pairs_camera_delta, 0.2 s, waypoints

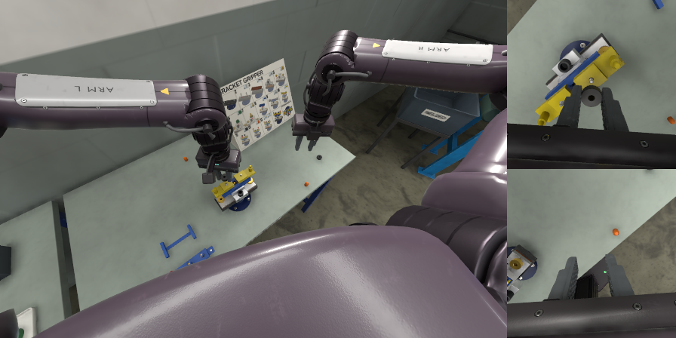R 173 -77 580, 0 55 84, 100 4 -2, 33. L -93 25 540, 0 54 84, -99 -13 8, 23. Base. Camera 678, 0 -54 -84

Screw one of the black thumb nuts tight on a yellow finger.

R: position x=+0 y=+0 z=+0 | L: position x=+1 y=+4 z=+3 rotation rx=-0.1 ry=+1.6 rz=+2.5 grip=-23 | base forward=+0 left=+0 turn_left=+0.0
